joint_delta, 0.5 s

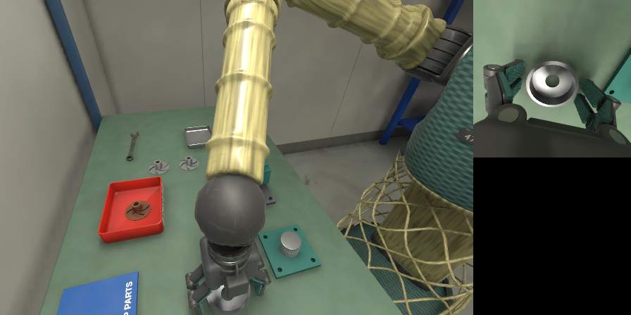R joints 112 17 48 91 -66 -57 -22, 787 -12 783, 0 0 -100, -99 15 0, 98. Torso joints 549. Camera 869 151 1234, -37 -70 -61, -90 43 5

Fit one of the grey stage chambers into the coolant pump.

R500500500500500501500471
